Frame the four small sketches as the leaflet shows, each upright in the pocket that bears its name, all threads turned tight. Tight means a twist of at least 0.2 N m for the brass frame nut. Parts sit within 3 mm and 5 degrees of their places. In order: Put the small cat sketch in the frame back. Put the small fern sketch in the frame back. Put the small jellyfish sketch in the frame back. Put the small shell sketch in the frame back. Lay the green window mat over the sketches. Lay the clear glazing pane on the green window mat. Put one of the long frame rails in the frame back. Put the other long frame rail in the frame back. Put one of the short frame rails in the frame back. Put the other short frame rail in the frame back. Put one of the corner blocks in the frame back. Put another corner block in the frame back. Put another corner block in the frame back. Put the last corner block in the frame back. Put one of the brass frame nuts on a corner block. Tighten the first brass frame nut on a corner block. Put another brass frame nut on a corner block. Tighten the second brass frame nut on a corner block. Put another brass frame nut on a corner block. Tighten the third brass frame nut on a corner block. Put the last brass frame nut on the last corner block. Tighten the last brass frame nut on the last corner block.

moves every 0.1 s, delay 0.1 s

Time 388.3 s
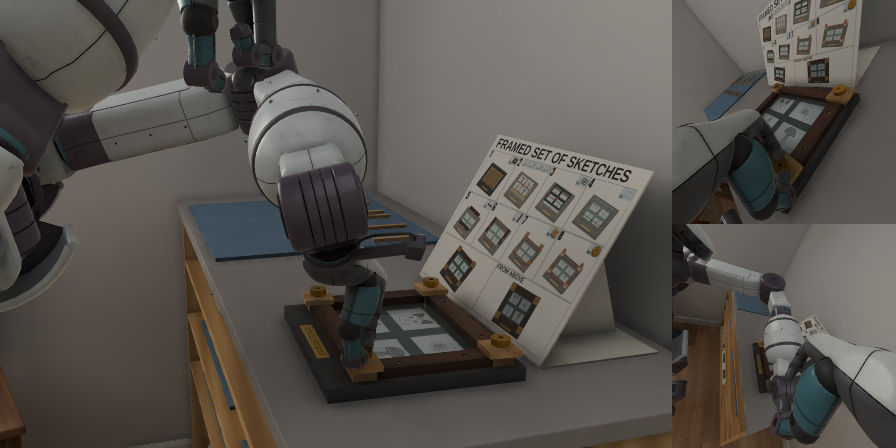C514 R476512419500600500537500593016t524532633i526584635m508555593e432545334 L507597461500600501467501406009t525464633i527425635m509445579e472518541

L501501501500551500500e501503543
L501501501499555500500e502516553
Re500499500 L500501500499555500500e501527561
L500501500498555500500e497529565
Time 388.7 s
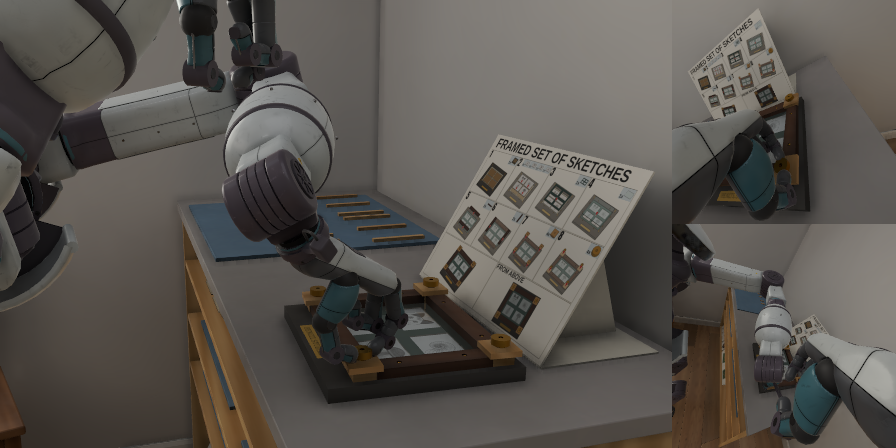C514 R476512419500600500537500593016t524532633i526584635m508555593e432545334 L507597462500600501410501456009t525463633i526424635m509445579e472524562

L500501500498555500500
L500501500498554500500
L500501500498552500500e487514551
L500501500498548500500
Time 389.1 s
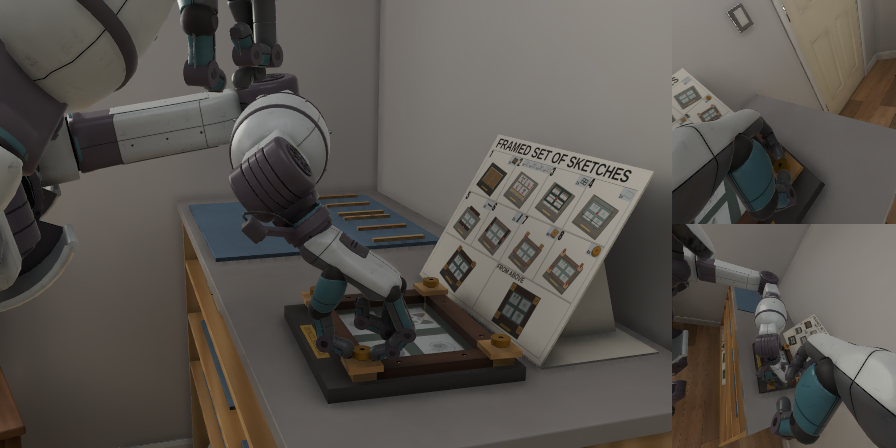C514 R476512419500600500537500593016t524532633i526584635m508555593e432545334 L508597461501600500406501534009t525463633i526424635m509445579e468530585

L499501499498544500500e490511531
L499501499498541501500e490489521
L500501500498537501500e493484510
L500500500498533501500i502510496
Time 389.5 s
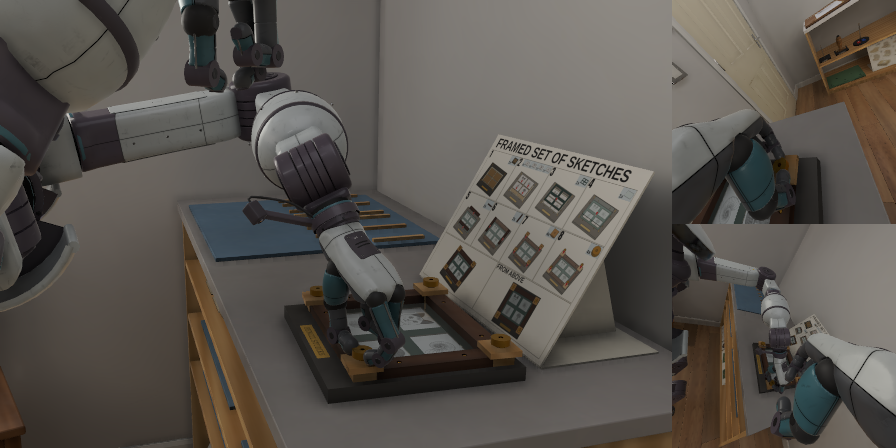C514 R476512419500600500537500593016t524532633i526584635m508555593e432545334 L508597461501600499443501582009t524463633i526424635m509445579e464528593

L500500500499531501500
L500500500499532501500
L500500499499533501500
L499501499500533501500
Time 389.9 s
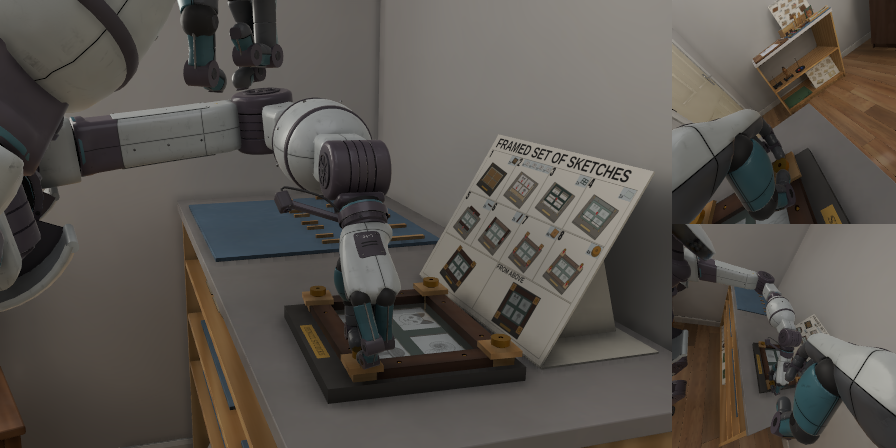C514 R476512419500600500537500593016t524532633i526584635m508555593e432545334 L508596460500600497487503599009t524463633i527424635m509445579e466541593

L499500499500535501500e509531479
L499500499500540501500
L499501499501545500500e513521458
L499501499501550500500
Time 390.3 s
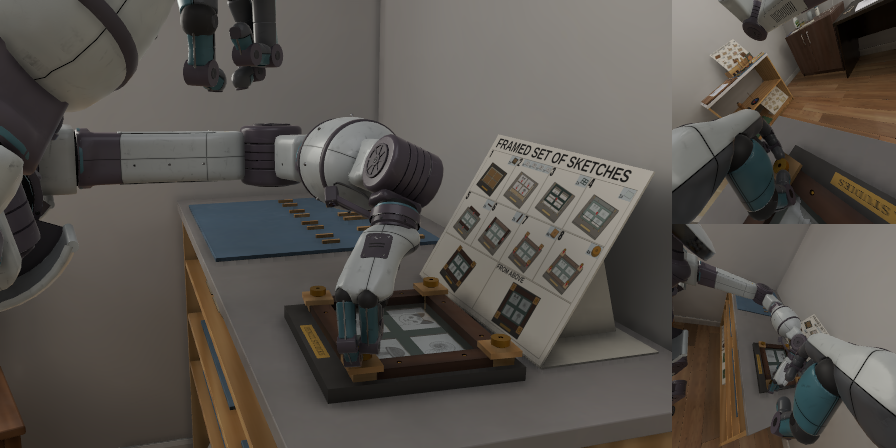C514 R476512419500600500537500593016t524532633i526584635m508555593e432545334 L508597460499600497544503590009t524463633i527424635m509445579e471553580

L498500499501553500500e513504441
L498501500501554500500e511483441
L498500500502553499500e508472442
L498500500503546499500e504468449
